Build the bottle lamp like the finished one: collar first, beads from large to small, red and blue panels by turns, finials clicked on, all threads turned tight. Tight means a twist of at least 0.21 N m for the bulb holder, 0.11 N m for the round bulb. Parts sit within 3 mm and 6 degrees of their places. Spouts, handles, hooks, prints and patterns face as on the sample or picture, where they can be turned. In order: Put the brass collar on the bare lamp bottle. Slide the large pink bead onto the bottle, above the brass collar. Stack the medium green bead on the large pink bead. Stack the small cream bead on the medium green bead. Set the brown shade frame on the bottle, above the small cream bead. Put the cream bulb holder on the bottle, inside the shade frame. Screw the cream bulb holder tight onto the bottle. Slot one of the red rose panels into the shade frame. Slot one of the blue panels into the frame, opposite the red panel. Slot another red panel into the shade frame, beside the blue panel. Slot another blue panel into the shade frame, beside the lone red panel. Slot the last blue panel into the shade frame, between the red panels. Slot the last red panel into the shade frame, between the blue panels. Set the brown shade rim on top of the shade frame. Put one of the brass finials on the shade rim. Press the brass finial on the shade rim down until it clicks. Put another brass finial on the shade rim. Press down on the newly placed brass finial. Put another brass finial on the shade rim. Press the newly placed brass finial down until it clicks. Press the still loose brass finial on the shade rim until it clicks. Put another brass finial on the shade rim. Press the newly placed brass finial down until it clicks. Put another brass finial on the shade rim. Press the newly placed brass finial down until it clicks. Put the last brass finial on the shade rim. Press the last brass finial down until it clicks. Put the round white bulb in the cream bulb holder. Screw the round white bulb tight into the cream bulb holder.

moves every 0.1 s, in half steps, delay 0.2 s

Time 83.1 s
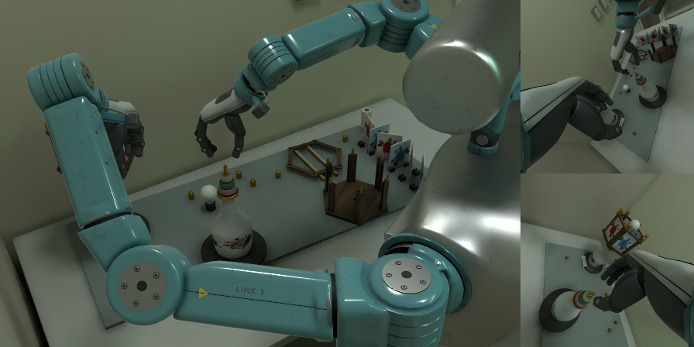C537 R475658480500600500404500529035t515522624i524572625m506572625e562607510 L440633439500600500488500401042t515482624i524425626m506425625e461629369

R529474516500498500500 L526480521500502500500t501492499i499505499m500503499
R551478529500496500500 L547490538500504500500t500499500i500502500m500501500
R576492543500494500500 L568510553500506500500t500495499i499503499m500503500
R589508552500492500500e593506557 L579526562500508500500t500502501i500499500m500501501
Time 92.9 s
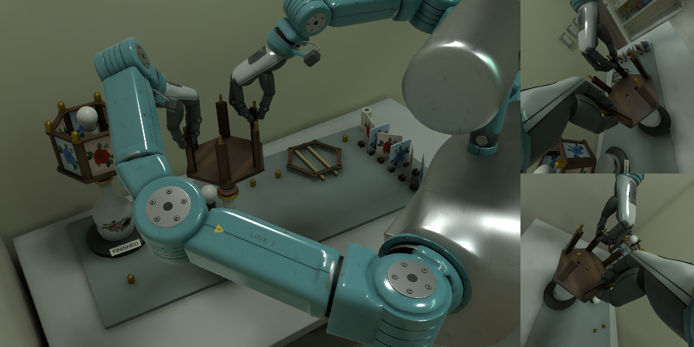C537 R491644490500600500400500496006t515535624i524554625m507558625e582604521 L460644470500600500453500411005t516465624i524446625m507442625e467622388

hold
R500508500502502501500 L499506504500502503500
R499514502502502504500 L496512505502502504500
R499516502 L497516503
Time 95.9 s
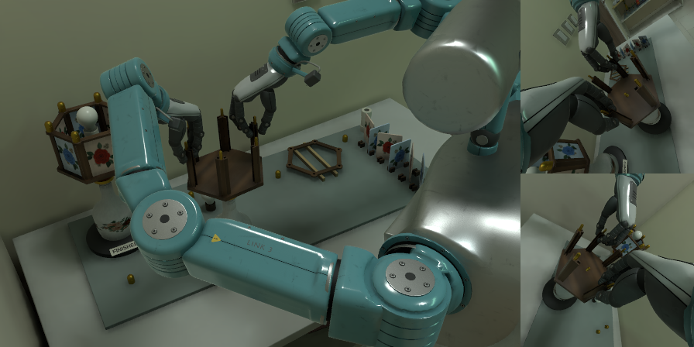C537 R491652490498600501400498497014t515531625i524559625m507562626e582607522 L459652470498600501453500412014t516469624i524442625m507438625e466626386

hold
hold
hold
hold
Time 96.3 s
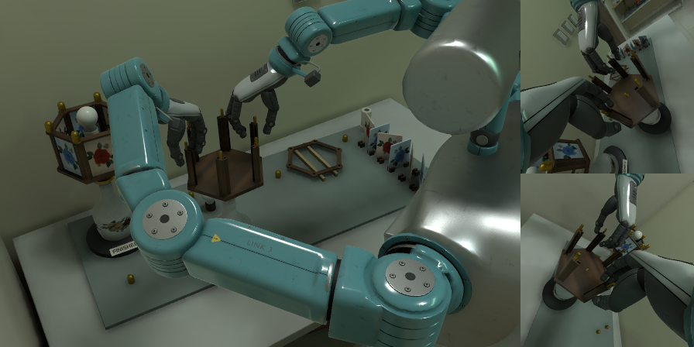C537 R491652490498600501400498497033t515522625i524571625m507571626e582607522 L459652470498600501453500412034t515478624i524429625m507429625e466626386

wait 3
R500492500i499500500 L500492500
R500482500 L500482500
R501464498 L500464500
R501448498e502472488 L498450496
R500432500500500497500 L485440483
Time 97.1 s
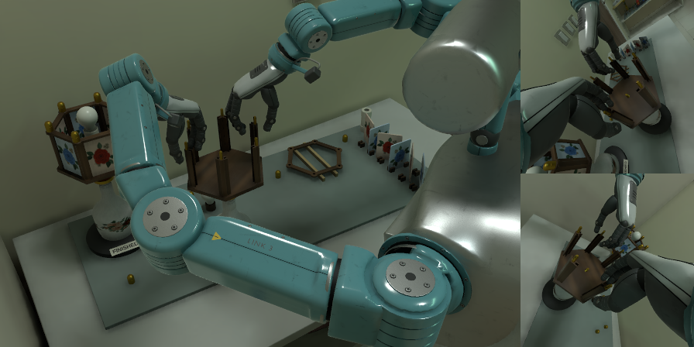C537 R491647490498600500400498497034t515522625i523571625m507571626e582606522 L459647470498600501453500412034t515478624i524429625m507429625e466624387

R500422500 L471442466498500499500
R498426499 L458468448
R498440499498500499500 L454502437
R499458502 L460524442500500497500e481512454
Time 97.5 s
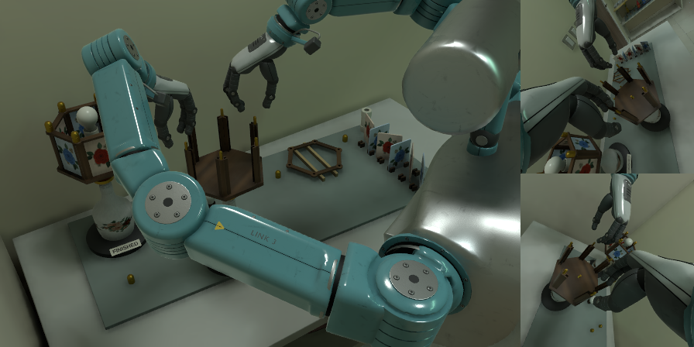C537 R491632490499600500400499497034t515522625i523571625m507571626e581600519 L452638462499600500453500412034t515478624i524429625m507429625e467619386

R499474502 L472530459
L485528477
L494522492
R500500500 L497512497
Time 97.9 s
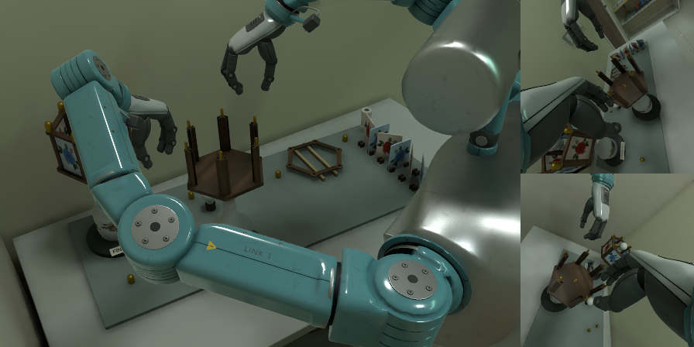C537 R491627490500600500400500497034t515522625i523571625m507571626e581598517 L447643455500600500453500412034t515478624i524429625m507429625e464622378

L500504500
hold
hold
hold
B500500501
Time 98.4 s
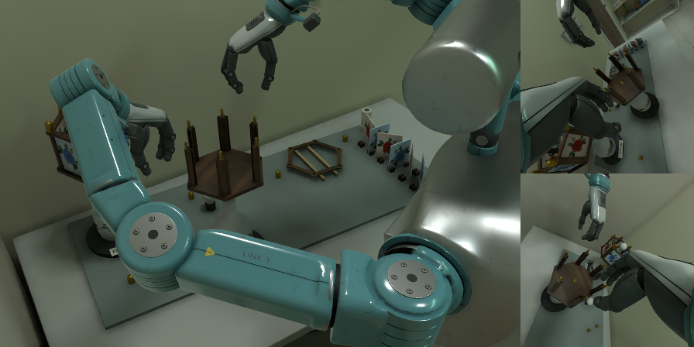C537 R491627490499600500400499497034t515522625i523571625m507571626e581598517 L447645454500600500453500412034t515478624i524429625m507429625e463623377

B500500511
B500500526
B500500537
B501500535
B501500521
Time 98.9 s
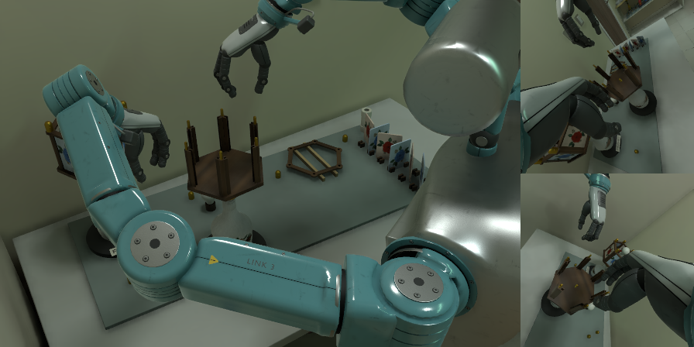C537 R485627483500600500401499490034t515522625i523571625m507571626e573598516 L443645445500600500459500409034t515478624i524429625m507429625e465623369

hold
hold
hold
hold
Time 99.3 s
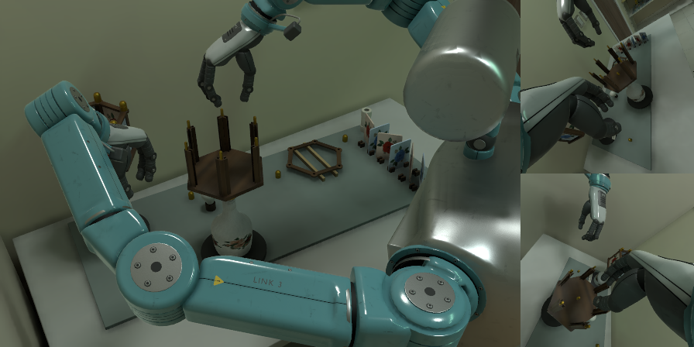C537 R481627480500600500401499486034t515522625i523571625m507571626e568598516 L442644440500600500462500407034t515478624i524429625m507429625e466623364

hold
hold
R503490503i500501500 L500492497500498500500
R506482508t500494500i500506500m500506500 L498488490500494500500
R519484528500502500500 L492492475500486500500
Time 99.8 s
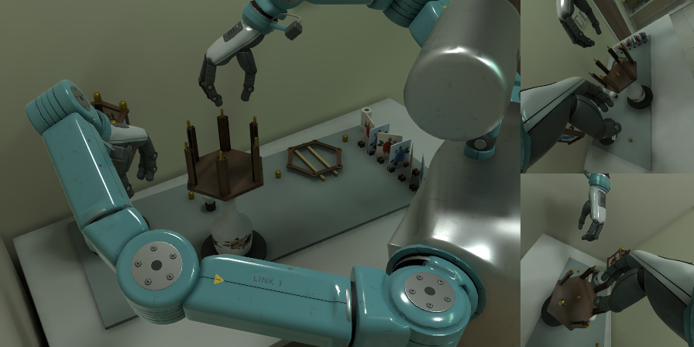C537 R482627480500600500401500486034t515522625i523571625m507571626e568597516 L442644440500600500463500407034t515478624i524429625m507429625e466623364

R534496551500504500500 L487504461500478500500
R548512570500508500500 L484518451500470500500
R557526579500512500500e570522541 L483530445500466500500
R560534585500514500500e577526539 L485534449500468500500
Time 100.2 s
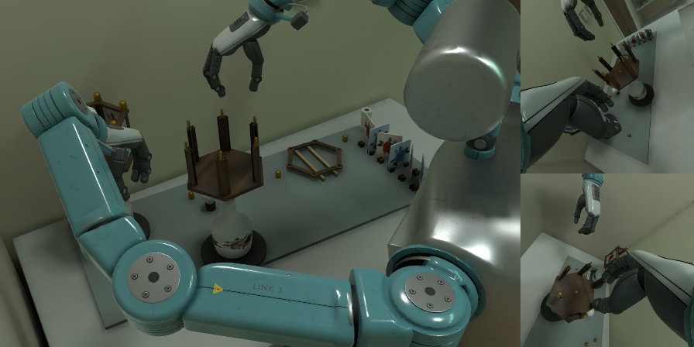C537 R488626489499600500401499489045t515517625i524577625m507577626e575599521 L439645432500600500477500403034t515478624i524429625m507429625e465624355

R560538585501514498500 L489534460500474500500
R560544585501514498500 L492528478500482500500
R558546584500514500500 L496522492500490500500
R558546584498514499500 L500512497500496500500
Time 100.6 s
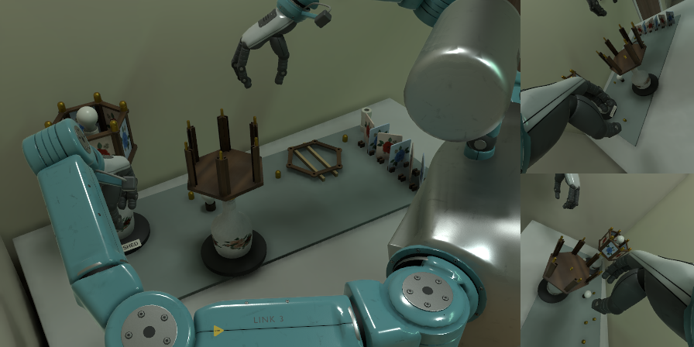C537 R501634507499600500400499500045t515516625i524577625m507577626e591606528 L436651424500600500496500400034t515478624i524429625m507429625e466629342

R557546582500514497500e571536514
R557548582501514498500e568534509
R557546582501514498500e566534505
R557550582500514500500
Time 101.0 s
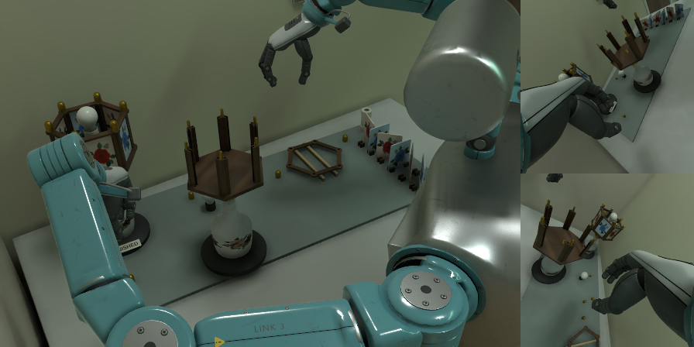C537 R511642522499600500400500509045t515516625i524577625m507577626e606615532 L436653424500600500498500400034t515478624i524429625m507429625e466629341

R557548582500514500500
R558550581501514498500
R558550581501514498500
R555550581500514500500
